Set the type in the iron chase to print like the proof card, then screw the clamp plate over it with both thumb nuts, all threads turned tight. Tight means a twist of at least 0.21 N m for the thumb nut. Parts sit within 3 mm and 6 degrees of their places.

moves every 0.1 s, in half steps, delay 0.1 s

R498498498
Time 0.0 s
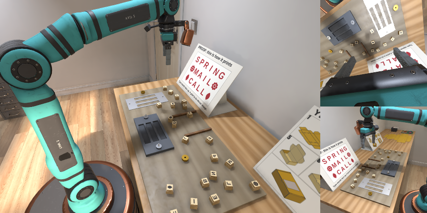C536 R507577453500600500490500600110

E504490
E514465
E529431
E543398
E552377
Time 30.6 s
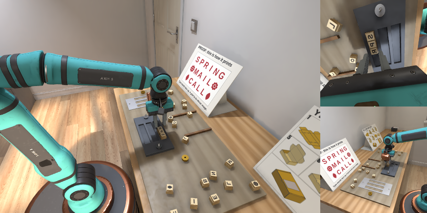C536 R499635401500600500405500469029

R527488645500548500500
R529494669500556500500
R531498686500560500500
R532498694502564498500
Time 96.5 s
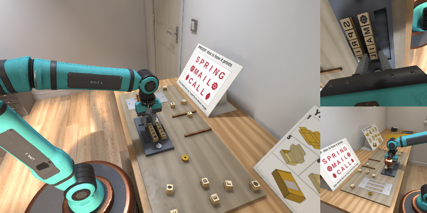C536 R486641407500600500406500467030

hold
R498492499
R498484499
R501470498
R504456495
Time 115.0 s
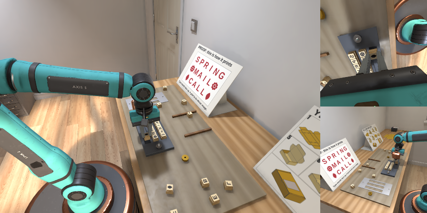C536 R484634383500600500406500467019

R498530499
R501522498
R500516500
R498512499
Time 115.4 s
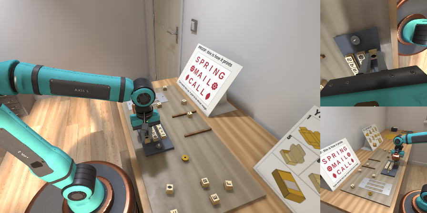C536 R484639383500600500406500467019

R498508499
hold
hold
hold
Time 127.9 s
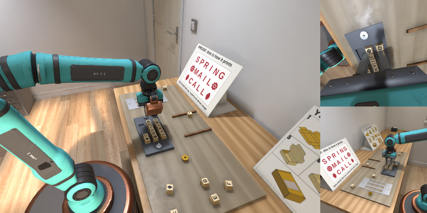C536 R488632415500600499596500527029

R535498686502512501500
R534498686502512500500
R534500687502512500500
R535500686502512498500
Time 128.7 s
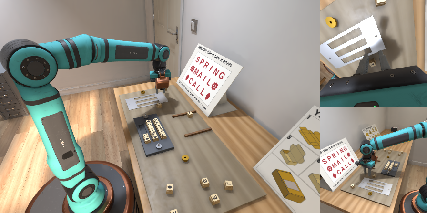C536 R499632471500600499599500514029

R530506649502510500500
R525508624502508500500
R520510597502506500500
R514510568
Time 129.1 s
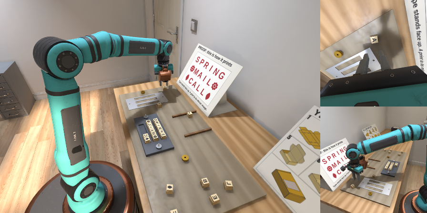C536 R504633494500600499600500509029

R507508539
R502506520502502500500
hold
hold
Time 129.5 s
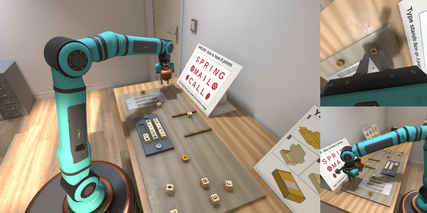C536 R505635500500600499600500508029

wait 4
R498496496
hold
hold
R498504496
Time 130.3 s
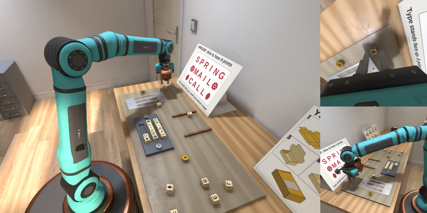C536 R505635501500600500600500507029

R498514496
R498526496
R498532498
R498530498
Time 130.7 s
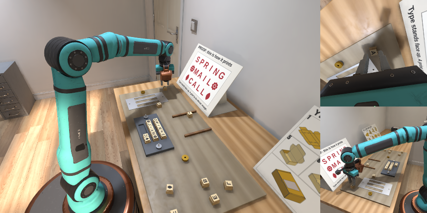C536 R505638500500600500600500507029

R498524498
R498514498
hold
hold
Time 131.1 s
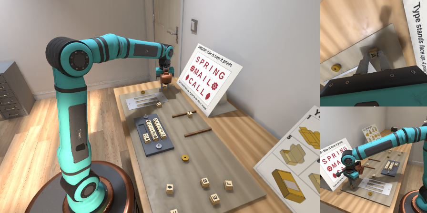C536 R505642500500600500600500507029

hold
R498498498500500500486
hold
hold
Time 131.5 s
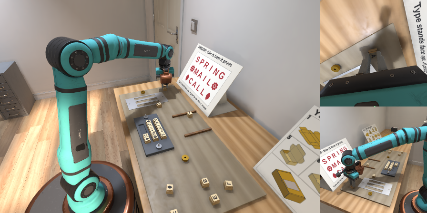C536 R505642500500600500600500507019

hold
R498498498500500500494
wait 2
R498484498
R498470498
R498446496
R497430492
R494428473502498498500
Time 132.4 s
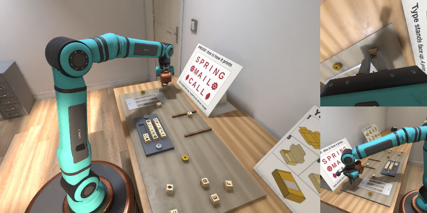C536 R505639500500600499600500507019

R488438451502496498500
R480458418500494500500
R473476387500492500500
R465488354500490500500
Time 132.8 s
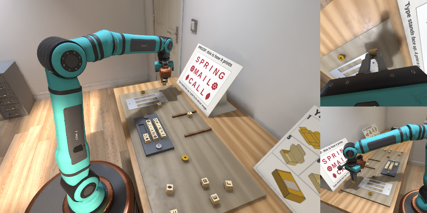C536 R504630495500600500600500509019

R459494329500488500500
R455496314498488500500
R453496306498486500500
R452498303498486500500
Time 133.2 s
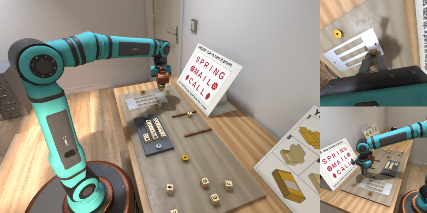C536 R499628472500600501599500515019

R453498302498486500500
R452498300498486500500
R453498301498486500500
R452498301498486500500
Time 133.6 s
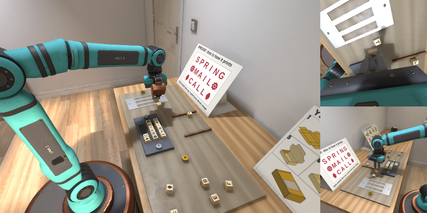C536 R492628442500600501598500522019

R453500305498488500500
R456506321498488499500
R460512339496490499500
R468516369496490499500
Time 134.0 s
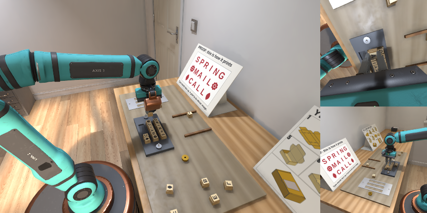C536 R485629413500600501596500528019

R475518400
R484516434
R490512461498498499500
R496508482
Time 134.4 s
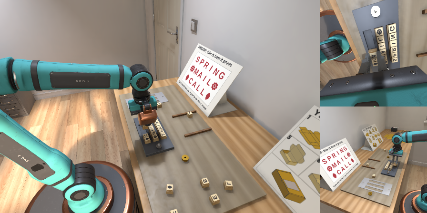C536 R481631396500600500595500532019

hold
hold
hold
hold
hold
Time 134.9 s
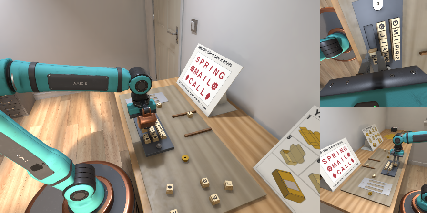C536 R481633393500600500594500533019

hold
R499500502
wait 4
R498504499
R498510499
R498522499
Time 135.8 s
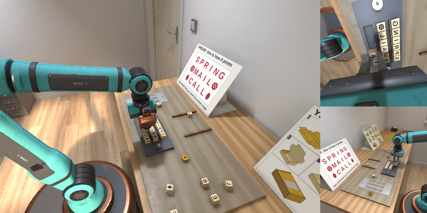C536 R481633393500600500594500533019

R498528499
R498532499
R499528497
R499522497
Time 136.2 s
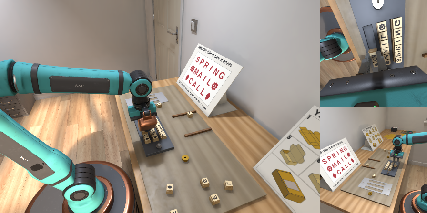C536 R481637393500600500594500533019

R499516497
R499512497
hold
hold
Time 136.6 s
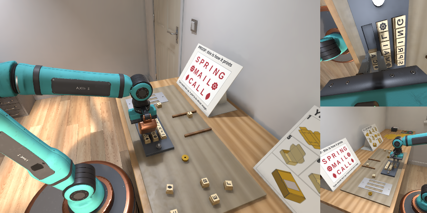C536 R481640393500600500594500533019

hold
R498500499500500500515
R498500499500500500507
hold
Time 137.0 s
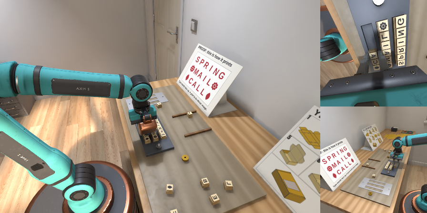C536 R481641393500600500594500533033

hold
R499496502
R499488502
R499478502500498500500
R507464505500492500500
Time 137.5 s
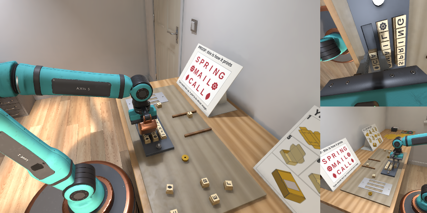C536 R481640393500600500594500533026

R517454512500482500503
R549456530500460500500
R579464552500434500500
R616478574500406500500
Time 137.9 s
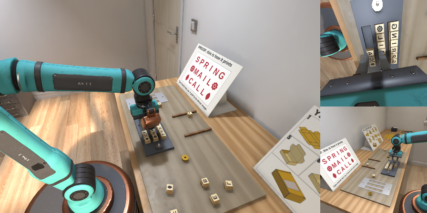C536 R484634395500600500590500543029

R641490592500384500500
R656496602500370500500
R662500606500364500500
R663504607502364499500
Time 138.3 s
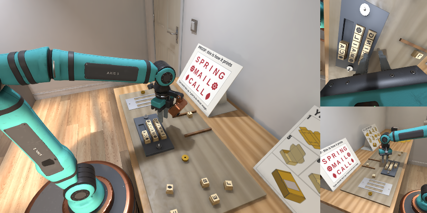C536 R505632409500600499551501586029

R660508603502368499500
R641512592502382499500
R617512578502400500500
R580510552502430498500
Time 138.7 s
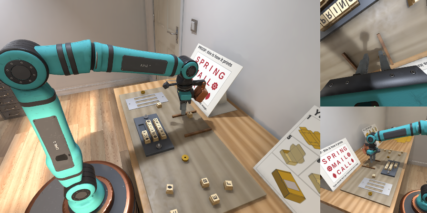C536 R529634424499600499486501599029

R549508531502458498500
hold
hold
hold
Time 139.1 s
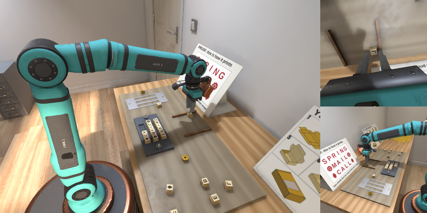C536 R537635429500600500462500593029

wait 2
R498506499
R498514499
R498526499500498500500
R498532499
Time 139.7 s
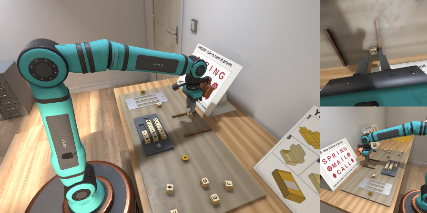C536 R537636429500600500462500593029

R497532497
R497526497
hold
R498506499
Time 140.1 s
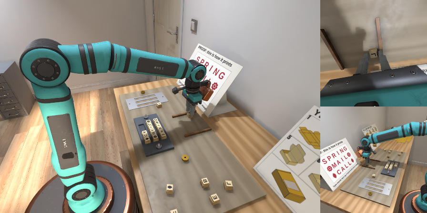C536 R537641429500600500461500592029

hold
R498498499500500500486
hold
hold
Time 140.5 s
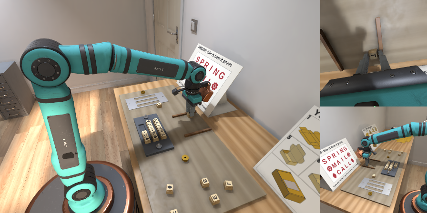C536 R537642429500600500461500592022

hold
hold
R498498499500500500494
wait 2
R499484497
R499470497
R495446496500498500500
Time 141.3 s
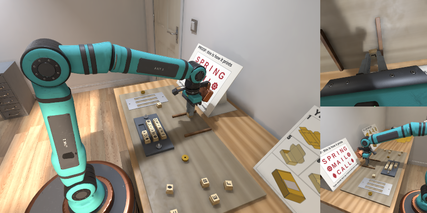C536 R537641429500600500461500592019

R486430492500492500500
R459428478500472500500
R427438462500448500500
R387458440500418500500
